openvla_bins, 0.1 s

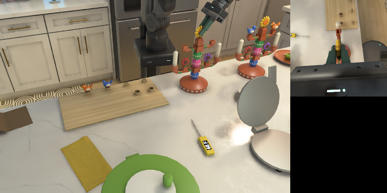R 241 -282 1091, -54 79 31, -38 -55 75, 11. Base. Camera 1613, 0 -81 -59

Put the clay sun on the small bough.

128 128 128 128 128 128 71 128 128 128
